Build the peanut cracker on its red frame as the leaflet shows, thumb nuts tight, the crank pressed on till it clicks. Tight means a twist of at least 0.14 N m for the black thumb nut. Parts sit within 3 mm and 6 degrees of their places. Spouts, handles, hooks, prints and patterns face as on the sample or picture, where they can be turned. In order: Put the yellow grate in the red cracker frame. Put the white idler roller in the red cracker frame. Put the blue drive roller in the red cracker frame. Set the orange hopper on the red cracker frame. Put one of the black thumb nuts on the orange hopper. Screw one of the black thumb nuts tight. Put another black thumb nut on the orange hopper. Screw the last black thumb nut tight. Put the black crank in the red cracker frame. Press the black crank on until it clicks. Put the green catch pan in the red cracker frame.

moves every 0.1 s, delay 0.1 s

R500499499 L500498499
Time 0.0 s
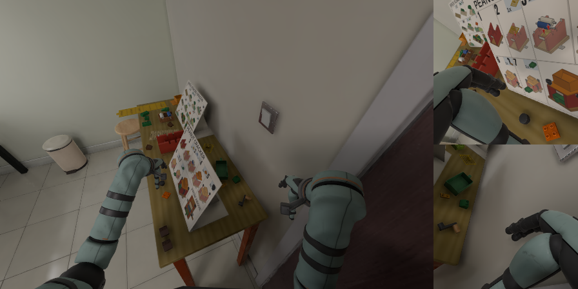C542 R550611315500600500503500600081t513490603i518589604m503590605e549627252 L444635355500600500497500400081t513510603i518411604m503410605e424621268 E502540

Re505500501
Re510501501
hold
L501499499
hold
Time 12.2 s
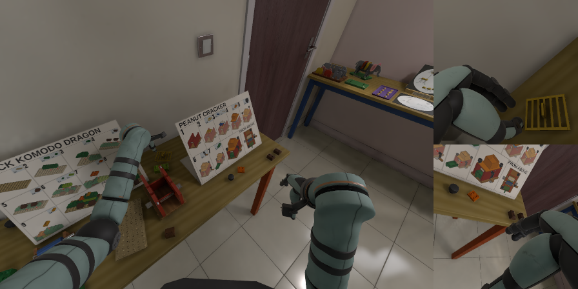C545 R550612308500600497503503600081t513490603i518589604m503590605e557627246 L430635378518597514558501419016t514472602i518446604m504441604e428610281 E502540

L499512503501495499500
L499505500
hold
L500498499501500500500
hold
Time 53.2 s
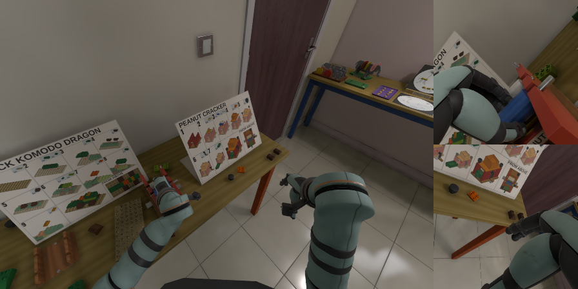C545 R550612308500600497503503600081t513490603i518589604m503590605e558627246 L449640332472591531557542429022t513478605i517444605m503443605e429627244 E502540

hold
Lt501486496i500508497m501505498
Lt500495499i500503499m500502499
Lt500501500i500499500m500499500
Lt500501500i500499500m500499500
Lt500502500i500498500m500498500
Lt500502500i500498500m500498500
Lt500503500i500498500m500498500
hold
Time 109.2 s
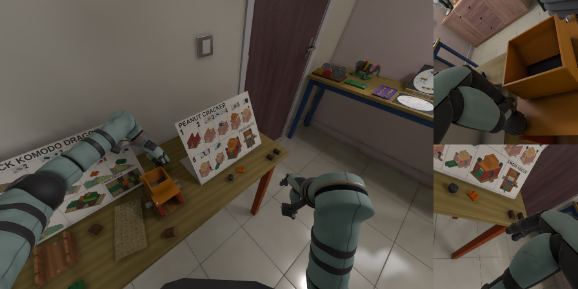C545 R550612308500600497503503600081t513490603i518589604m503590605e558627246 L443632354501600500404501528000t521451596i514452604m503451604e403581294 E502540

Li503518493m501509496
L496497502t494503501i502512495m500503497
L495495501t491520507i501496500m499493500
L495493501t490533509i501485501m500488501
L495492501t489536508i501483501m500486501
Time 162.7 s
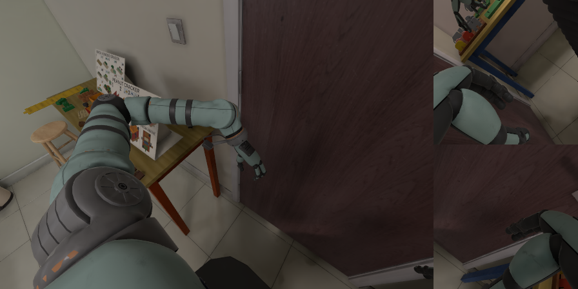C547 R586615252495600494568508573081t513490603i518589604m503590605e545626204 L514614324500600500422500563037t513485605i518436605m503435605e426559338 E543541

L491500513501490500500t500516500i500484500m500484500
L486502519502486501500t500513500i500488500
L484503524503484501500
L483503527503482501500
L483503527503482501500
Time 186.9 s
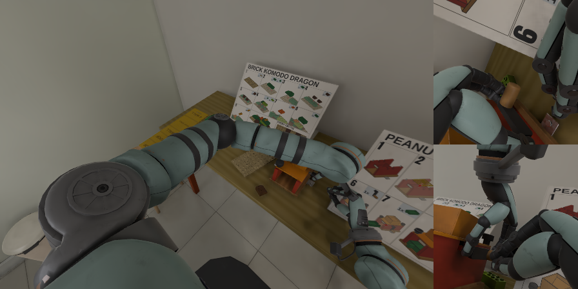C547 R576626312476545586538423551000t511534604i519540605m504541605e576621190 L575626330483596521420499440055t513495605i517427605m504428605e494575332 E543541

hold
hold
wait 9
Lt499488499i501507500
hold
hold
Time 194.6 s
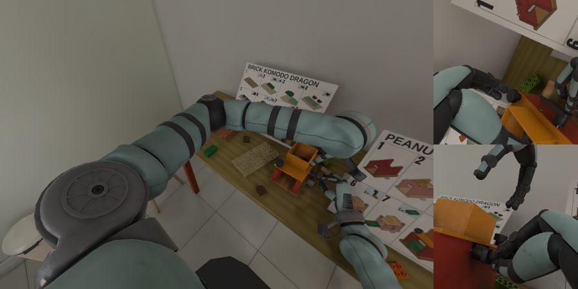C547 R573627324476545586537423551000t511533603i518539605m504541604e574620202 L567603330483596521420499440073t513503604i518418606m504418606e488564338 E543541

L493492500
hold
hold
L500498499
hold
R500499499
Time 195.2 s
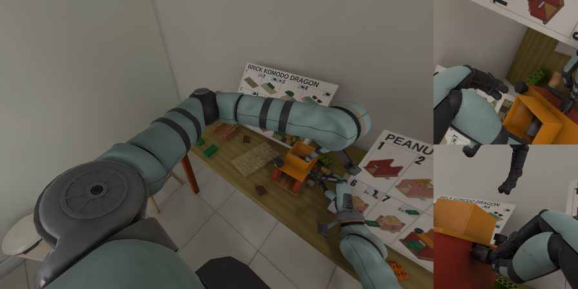C547 R573627324476545586537423551000t511533603i518539605m504541604e574620202 L564599330483596521420499440073t513503604i518418606m504418606e485561340 E543541

hold
R500498499
hold
hold
hold
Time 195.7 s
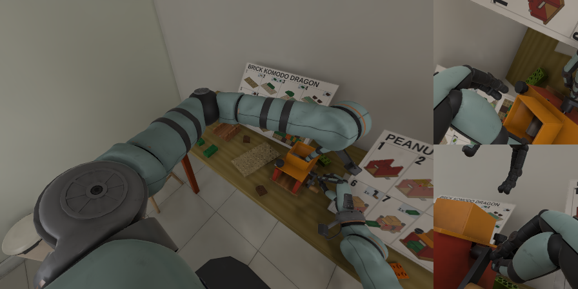C547 R573627324476545586537423551000t511533603i519540605m504541604e575620201 L564599330483596521420499440073t513503604i518418606m504418606e485561340 E543541

hold
hold
Rt501503499
hold
hold
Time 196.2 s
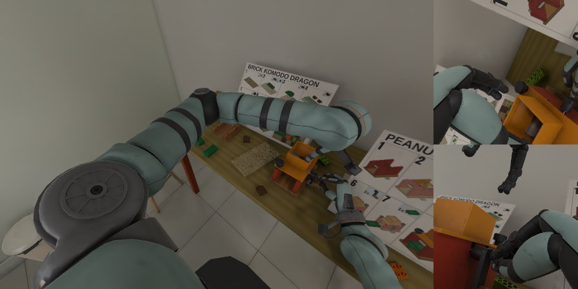C547 R573627324476545586537423551000t511534603i519540605m504541604e575620201 L564599330483596521420499440073t513503604i518418606m504418606e485561340 E543541

hold
R498499501t500504499
R496499503
R494499505
R492499507i500501500
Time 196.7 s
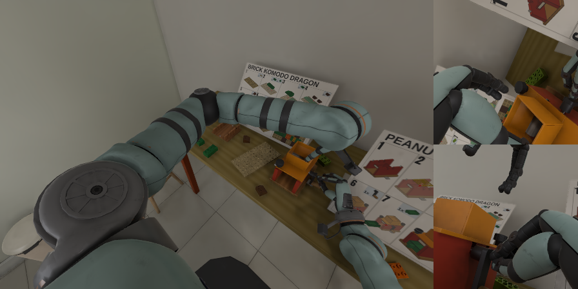C547 R573627324476545586537423551000t511534603i519540605m504541604e574620202 L564599330483596521420499440073t513503604i518418606m504418606e485561340 E543541

R490500509
R488501511t501504499
R487502512t501504499i501504501
R486502512
R486503512t502504499i502506502
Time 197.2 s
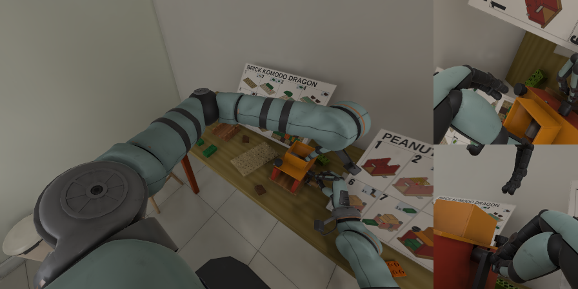C547 R572627327476545586538422550000t510532604i517535603m504541604e572620206 L563599331483596521420499440073t513503604i518418606m504418606e484561342 E543541

hold
hold
Rt501504498
Ri502508502
hold
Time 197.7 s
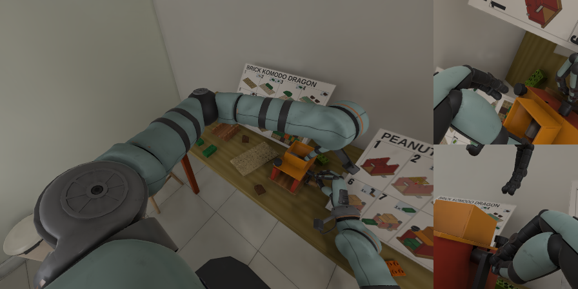C547 R571626327476545586538422550000t509531603i517534602m504541604e571620207 L563599331483596521420499440073t513503604i518418606m504418606e483562342 E543541

Ri503508503
R487503508i503509503
R490503506i503509503
R493502503
R495502499t501504499
R498501497i502507502
R500500496i502505501
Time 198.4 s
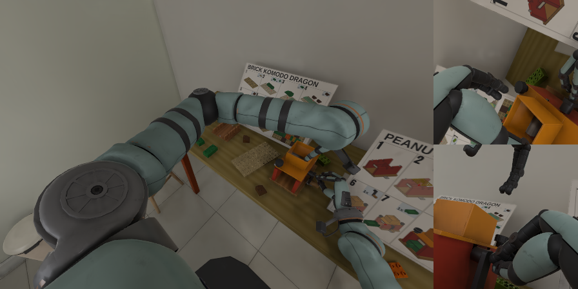C547 R573627325476545586537423551000t509532603i518538604m504541604e574620202 L563599330483596521420499440073t513503604i518418606m504418606e484561340 E543541

Rm500499500
hold
hold
R500498499
Rt500503500i500503501
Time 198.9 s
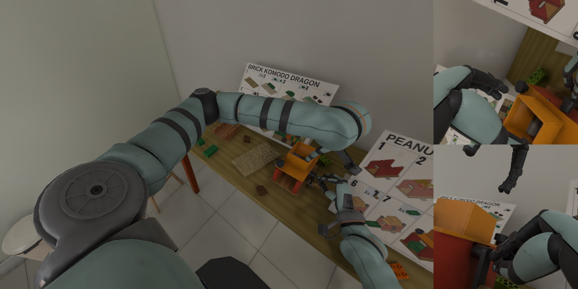C547 R573627324476545586537423551000t510533603i519539604m504541605e575620202 L564599330483596521420499440073t513503604i518418606m504418606e485561340 E543541

hold
R499498498 L498499499t500497500i500502500m500502500
R500497493t500499500i501505501m500503500 L496498500500502500500t500492500i500508500m500508500
R500496486t500492500i501512501m500509500 L493496501500504500500t500488500i500511500m500511500
R501494476t500488501i501516502m500511501 L487495502500507500500t500489500i500511500m500511500
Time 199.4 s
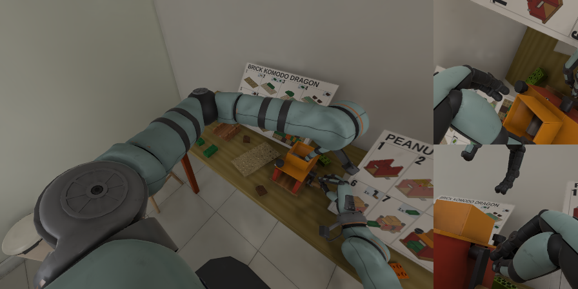C547 R573627322476545586537423551000t510533604i519541605m504543605e575620200 L563599330483596521419499442063t513498605i518424606m504423606e484561340 E543541

R501490466500501500500t500498501i500505500m500503501 L483494502500510500500t500498500i499500500m500501500
R501486458501503500500t501497500i499505499m500504500 L481493503500511500500t500494500i500503500m500502500
R502484453501506500500t501494500i499507499m500508499 L480493504500511500500t500497500i500504500m500505500
R503482452500507500500t502487500i499514500m500514500 L480493504500512500500i500504500m500505500
R503482452500507500500t501484500i499517500m500517500 L480493503500512500500i500501500m500501500
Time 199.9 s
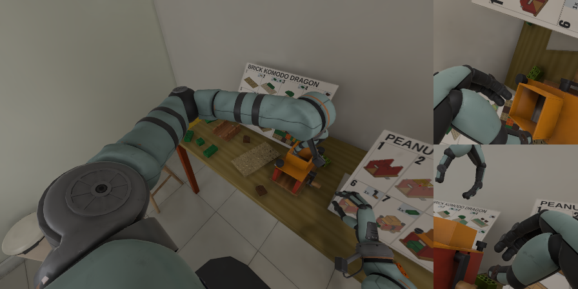C547 R575620301481546587540423549020t510523604i519555605m504555605e567624181 L554596333488596524409499459045t513489605i518432606m504431606e472561344 E543541

R502484456501507500500t501483500i499518500m500518500 L481494504500511500500t500493499i500504499m500502499
R502486462501506500500t501487500 L483495504500510500500t499500500i500501500
R502489473501504500500 L487495502500508500500t500495499i500504499m500504499
R501493484t501497500 L491496501500505500500t500502500i500499500m500501500
R500497493500501500500m500501500 L495498501500503501500m500499500
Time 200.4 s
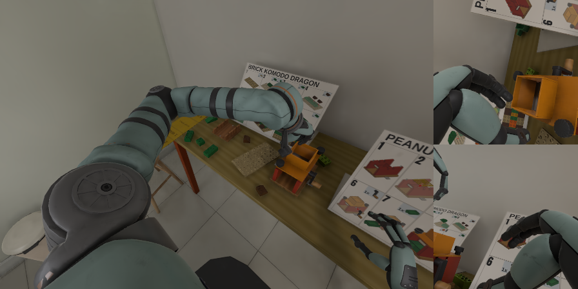C547 R577613281490545589545422544059t512503605i518576606m504575605e554624163 L546594335493596526403500477037t513485604i518436605m504435605e458560345 E543541

R500498497
R500498499
hold
hold
B500501496
B500503487
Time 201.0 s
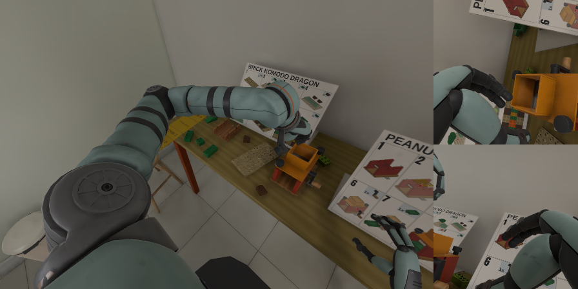C547 R577613280491545589545423544060t513503605i518576606m503575605e552624162 L545594335493596526402499478041t513487604i518434605m504433605e457560346 E543541

B499505478
B499506470
B499508462
B499510454
B498512446
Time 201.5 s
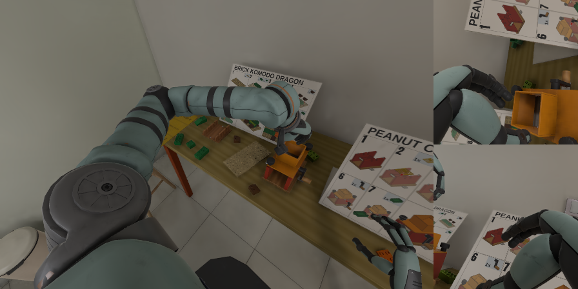C547 R577613280491545589545423544060t513503605i518576606m503575605e552624162 L545593335493596526402499478041t513487604i518434605m504433605e456560346 E543541

B498513440
B498514434
B499515430
B499516426
B498516423
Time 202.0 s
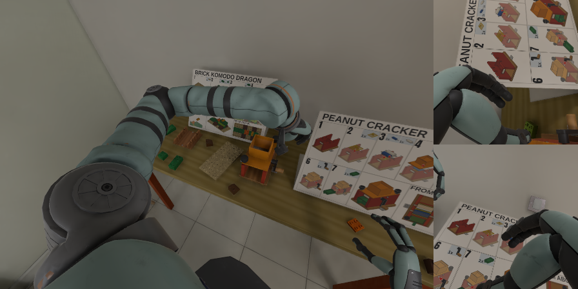C547 R577613280491545589545423544060t513503605i518576606m503575605e553624162 L545593335493596526402499478041t513487604i518434605m504433605e457560346 E543541

B498517420
B498517419
B498517419
B498517421
B499517423
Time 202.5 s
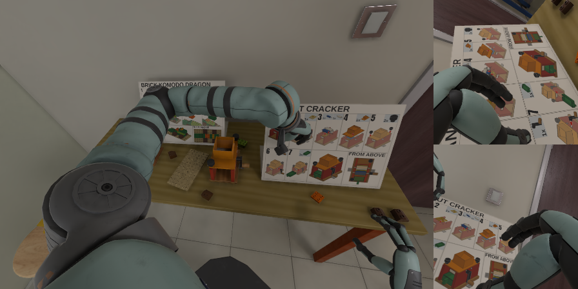C547 R577613280491545589545423544060t513503605i518576606m503575605e550624160 L545593335493596526402499478041t513487604i518434605m504433605e460560347 E543541

B499516426
B498515430
B498514435
B499512441
B499511448
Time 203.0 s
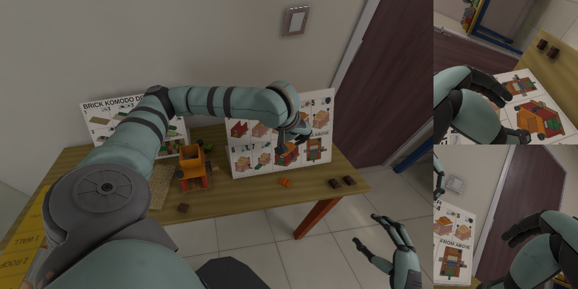C547 R577613280491545589545423544060t513503605i518576606m503575605e553624161 L545594335493596526402499478041t513487604i518434605m504433605e456560345 E543541

B498510455
B499508462
B499506471
B499504480
B500503488
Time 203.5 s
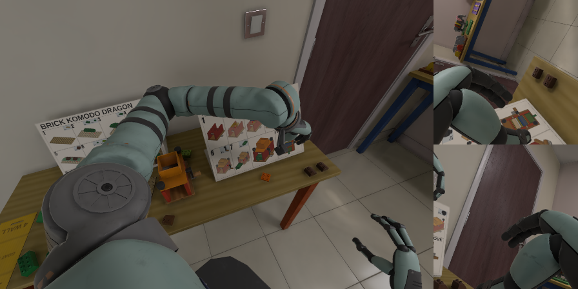C547 R577613280491545589545423544060t513503605i518576606m503575605e553624161 L545594335493596526402499478041t513487604i518434605m504433605e457560345 E543541

hold
hold
hold
hold
L500493503500499500500
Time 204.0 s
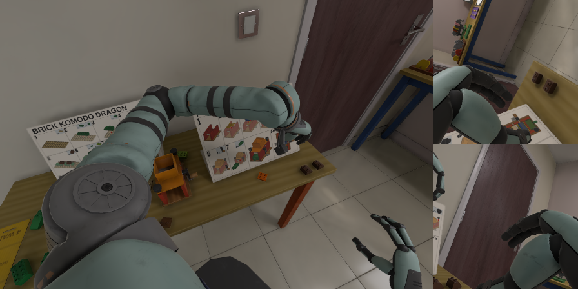C547 R577613280491545589545423544060t513503605i518576606m503575605e552624162 L545594335493596526402499478041t513487604i518434605m504433605e456560345 E543541

L500487509499498500500
L500478517498497501500
L499469526498496501500
L494464532498495501500
L488463536499495500500
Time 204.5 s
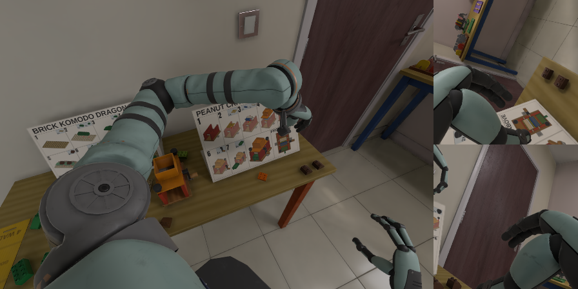C547 R577613280491545589545423544060t513503605i518576606m503575605e552624162 L545585343491597524403497474041t513487604i518434605m504433605e456554346 E543541

L480467538502496499500
L472474538503497498500
L464481536504498498500
L460488533506499497500
L457494531507500497500
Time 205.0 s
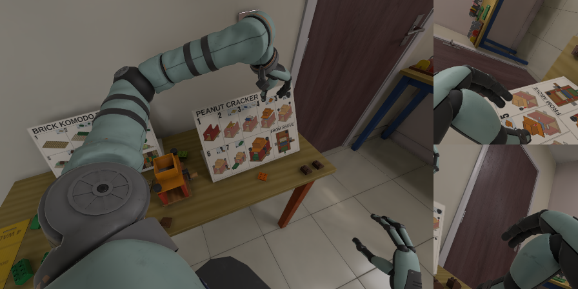C547 R577613280491545589545423544060t513503605i518576606m503575605e552624161 L532570363491596525405500468041t513487604i518434605m504433605e443546344 E543541

L454500528507501498500
L453505525507503498500
L453510524506504499500
L453514522506504499500
L455517521506505499500
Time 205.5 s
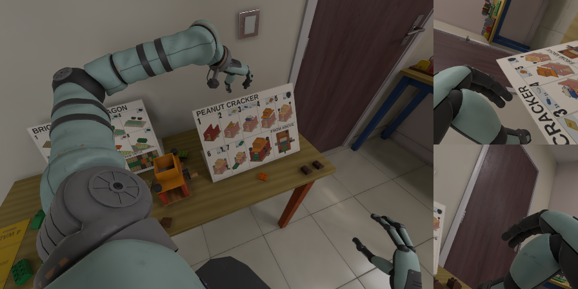C547 R577613280491545589545423544060t513503605i518576606m503575605e553624162 L508571380497593537404508472041t513487604i518434605m504433605e418539333 E543541

L456521520505506500500
L458524519504506501500
L460527519503506501500
L463531520503507502500
L467536521502508503500
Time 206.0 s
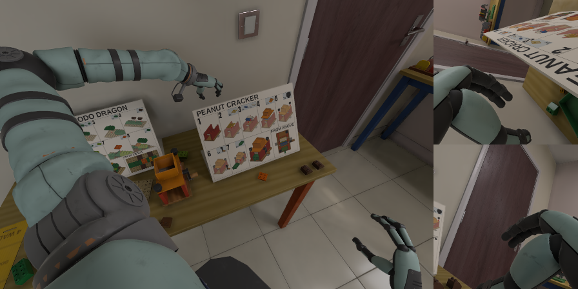C547 R577613280491545589545423544060t513503605i518576606m503575605e553624162 L484584392502590544402510483041t513487604i518434605m504433605e409526322 E543541

L473540520500509503500
L484544519497509504500
L494546518495508505500
L503543515495506504500
L511536512495505504500
